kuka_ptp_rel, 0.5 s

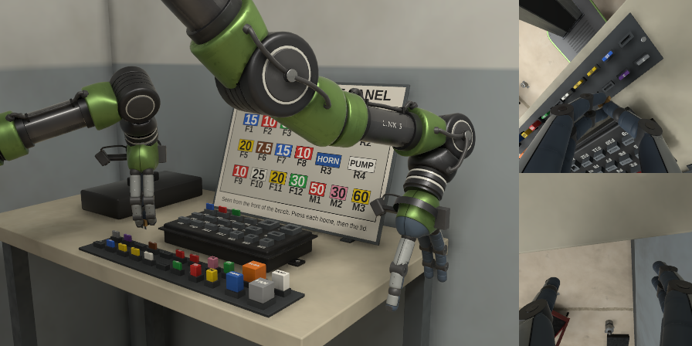R joints 18 38 40 -12 -116 -19, 568 -399 5, 0 0 -100, 100 0 0, 126, tips 0 -75 146, 12 74 147, -12 74 147. L joints -32 -4 110 -32 -96 -110, 411 66 66, -8 -9 -99, 71 70 -12, 0, tips 0 5 145, 12 -7 147, -12 -2 145. Torso joints 753. Base. Camera -225 -773 376, 73 64 -22, 66 -75 -1

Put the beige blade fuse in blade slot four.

R: PTP_REL {A1 0.00, A2 -0.18, A3 0.39, A4 -0.02, A5 -0.17, A6 -0.04}
L: PTP_REL {A1 -0.10, A2 18.19, A3 -20.76, A4 1.53, A5 -2.54, A6 2.75}
L: SET_thumb({thumb_x 0.0, thumb_y 0.3, thumb_z 1.0})
L: SET_index({index_x 0.0, index_y 1.3, index_z -0.2})
